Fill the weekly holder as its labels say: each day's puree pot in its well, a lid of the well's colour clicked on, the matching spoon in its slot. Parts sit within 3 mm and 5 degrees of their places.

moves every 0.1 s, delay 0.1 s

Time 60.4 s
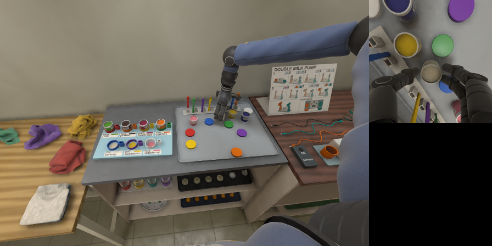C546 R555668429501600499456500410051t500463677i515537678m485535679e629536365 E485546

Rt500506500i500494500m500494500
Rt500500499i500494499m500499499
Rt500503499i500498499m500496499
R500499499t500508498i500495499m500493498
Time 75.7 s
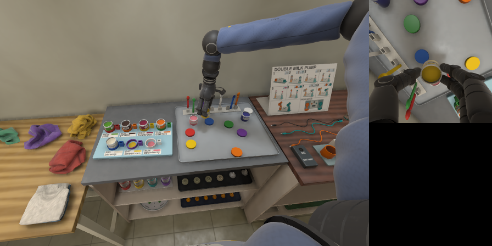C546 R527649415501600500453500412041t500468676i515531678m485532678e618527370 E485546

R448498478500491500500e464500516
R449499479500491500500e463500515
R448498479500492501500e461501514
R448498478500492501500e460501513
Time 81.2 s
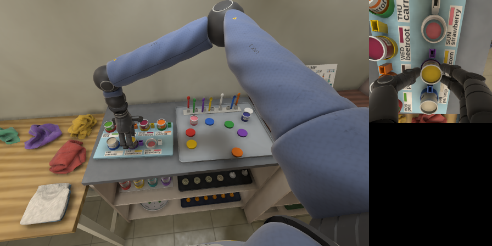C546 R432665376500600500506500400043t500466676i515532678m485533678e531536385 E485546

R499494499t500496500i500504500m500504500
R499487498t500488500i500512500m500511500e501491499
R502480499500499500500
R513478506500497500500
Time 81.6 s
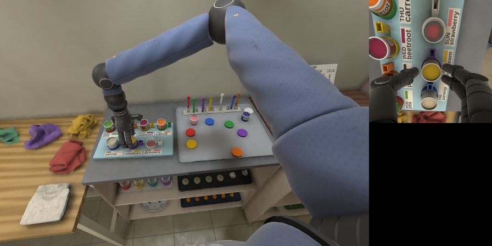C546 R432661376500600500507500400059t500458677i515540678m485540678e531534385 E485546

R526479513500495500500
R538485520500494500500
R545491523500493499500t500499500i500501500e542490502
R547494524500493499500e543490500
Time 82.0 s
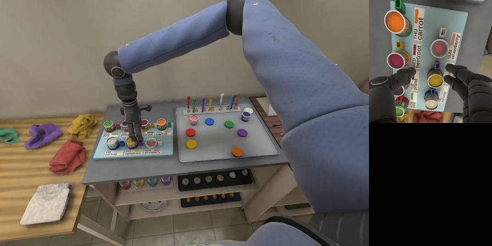C546 R445654383499600500514500401068t500454676i515545678m485545678e543527385 E485546

R548495525500493500500e546493499
R548497524500493500500e544496498
R547497525500492499500e542496497
R547499524500492499500e540499496
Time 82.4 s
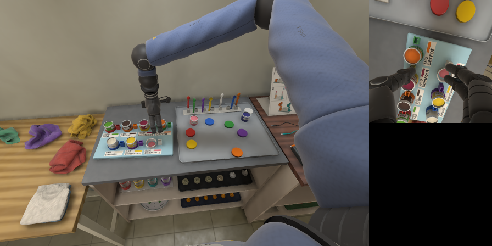C546 R465652394499600500525500403069t500453676i515545678m485545678e563523385 E485546

R548499525500493499500e541498494
R548499525501493500500e539499493
R549500525501493500500e538499492
R549502524500493499500e535500492
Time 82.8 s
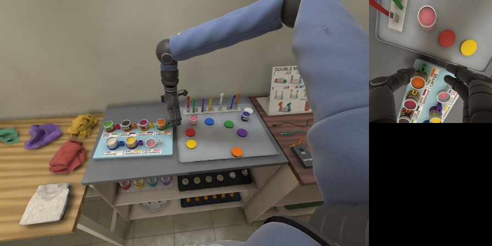C546 R489653407499600500538500407069t500453676i515545678m485545678e585521381 E485546

R546504523500493499500e532502492
R540505521501494499500
R534505518501495499500
R526507513500496499500
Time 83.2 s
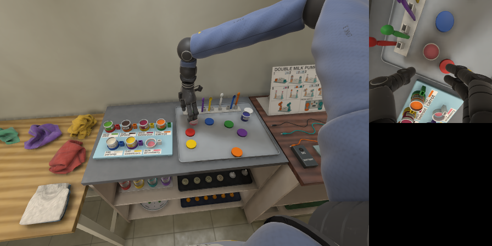C546 R505655416500600500545500411069t500453676i515545678m485545678e595521379 E485546

R519509509500497500500
R511509505
R505506502
R501502500
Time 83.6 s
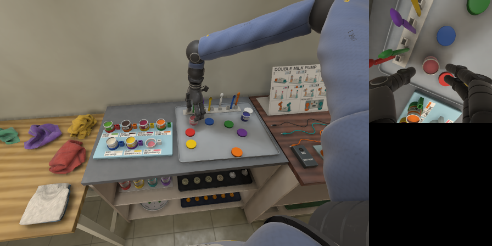C546 R513659420500600499549500413069t500453676i515545678m485545678e600524377 E485546

hold
R499499498
hold
hold
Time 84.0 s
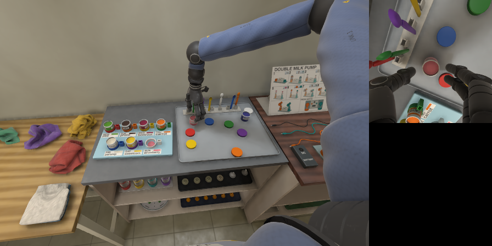C546 R513659420500600500549500413069t500453676i515545678m485545678e601525377 E485546

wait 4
R500505499t500505500i500495500m500495500
R500513500
R500517500t500505500i500495500m500495500e495510504
R500516500501500500500t500505500i500495500m500495500
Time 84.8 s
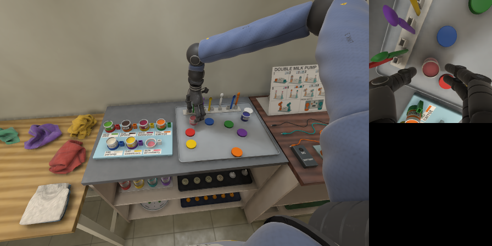C546 R513662420500600499549499413063t500456677i515542678m485542678e600527378 E485546

R499510499t500505500i500495500m500495500
R500504498t500505500i500495500m500494500
R499500498t500505500i500495500m500494500
Rt500505500i500495500m500494500
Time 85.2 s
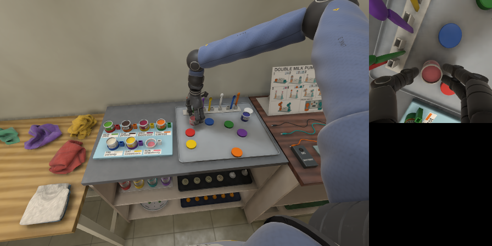C546 R514668420500600500549500413052t500462677i515537678m485536678e599529379 E485546

Rt500505500i500495500m500494500
Rt500501500i500495500m500499500
Ri500495500
Rt500504499i500499500m500496499
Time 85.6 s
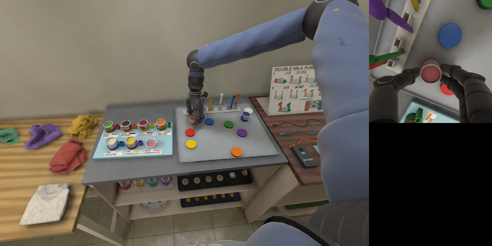C546 R513668420500600500549500413044t500465677i515531678m485532679e599529379 E485546

Rt500509498i500497499m500492498
R500497499t500513497i500493498m500490498
R499490498500501500500t500513496i500492497m500489497
R497480497500502500500i500491497
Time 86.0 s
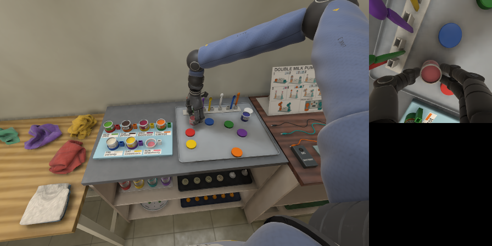C546 R513668420500600500549500413042t500467677i515531678m485531678e599529379 E485546

R491471493500504500500t500512497i500491498
R484467488500506500500
R474470480500507500500e487486501
R465477474500507499500
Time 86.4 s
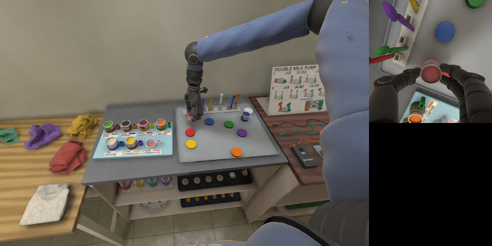C546 R510658418500600500543500410041t500467676i515531678m485531678e599524378 E485546

R459483471500508499500
R457489469499508500500
R457494467499508500500e471501508
R458496468500508500500e468501508
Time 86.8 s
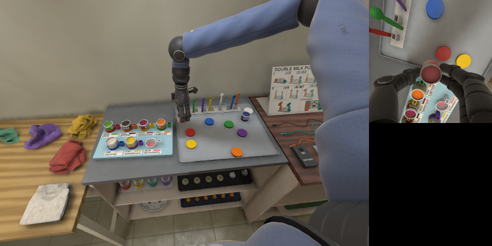C546 R494650406500600500532500405041t500467676i515530678m485531678e589521380 E485546

R457497467500509500500e466504508
R457499468500509501500e466506507
R459502469499508501500e466506506
R460502470499507500500e465508506
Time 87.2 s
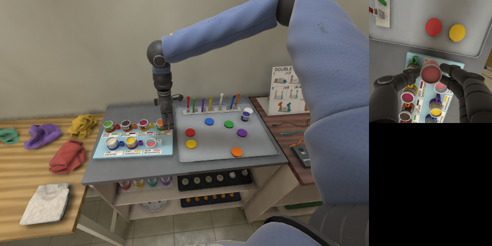C546 R476650392500600501520501402041t500467676i515530678m485531678e574521383 E485546

R465503474500506500500e468510505
R471505478500506500500e473510504
R477507482500504501500e479510503
R483508487500503501500
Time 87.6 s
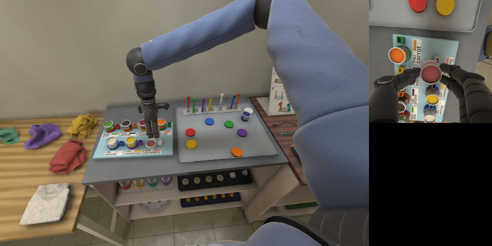C546 R461652381501600500510500400041t500467676i515530678m485531678e560524385 E485546

R490507491
R495505495
R498503498
hold
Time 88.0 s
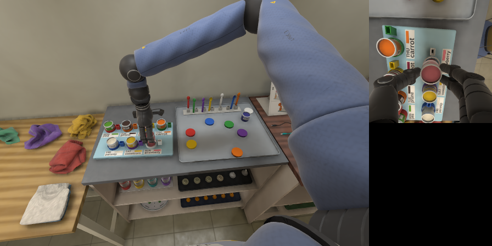C546 R456656378500600500507500400041t500467676i515530678m485531678e555527386 E485546

hold
hold
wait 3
R499502498499500499500
R500506497
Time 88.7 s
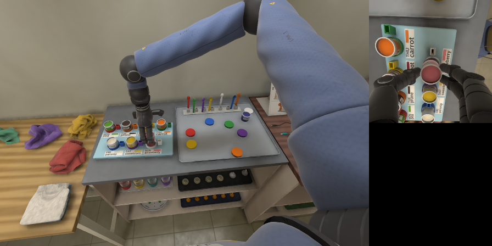C546 R456656378500600500507500400041t500467676i515530678m485531678e555527386 E485546

R500507497499500499500
R499506498
R499506499
R499507499
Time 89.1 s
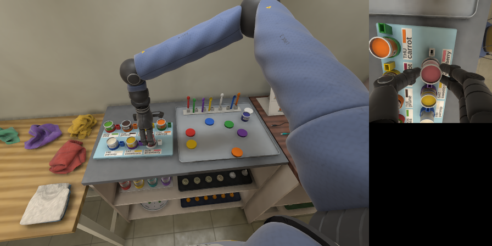C546 R456660377501600499507499400041t500467676i515530678m485531678e553529386 E485546

R500508498
R499508498
R499506499
R499503499
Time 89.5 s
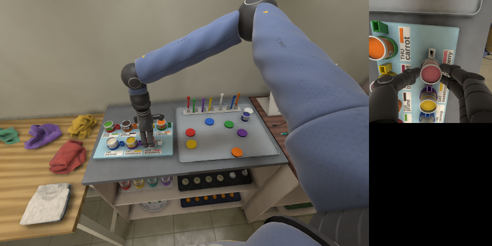C546 R456664377501600499507499400041t500467676i515530678m485531678e553532387 E485546

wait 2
Rt500509498i500493498m500492498
Rt500503499i500498499m500497499
Rt500499500i500501500m500501500
R499498499t500498500i500502500m500502500
R499496499t500497500i500503500m500503500
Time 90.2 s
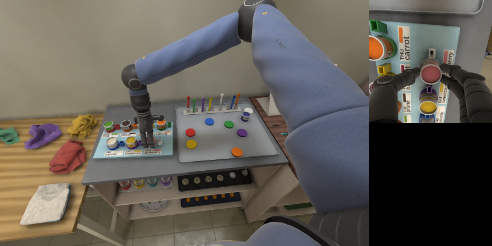C546 R456665377501600499507499400044t500466676i515532678m485532678e553533387 E485546

R499494499t500496500i500504500m500504500
R500487499t500488500i500512500m500512500
R502480500500499500500i500512500e506487498
R514478505500493500500i500509500e517482497
